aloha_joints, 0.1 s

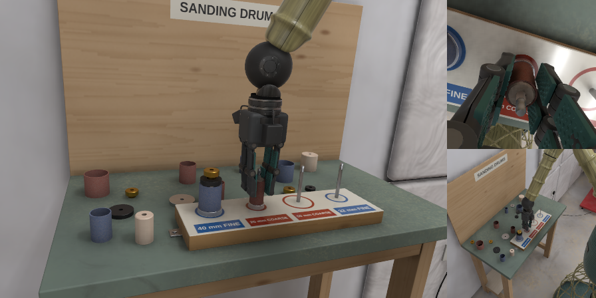R joints 142 19 10 125 -50 -27 67, 592 -237 940, 0 0 -100, -40 -92 0, 26. Torso joints 673. Camera 198 245 1180, 69 -67 -27, -68 -73 5
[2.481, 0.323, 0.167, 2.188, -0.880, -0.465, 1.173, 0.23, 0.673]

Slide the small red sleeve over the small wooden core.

[2.482, 0.322, 0.166, 2.191, -0.880, -0.462, 1.175, 0.36, 0.673]
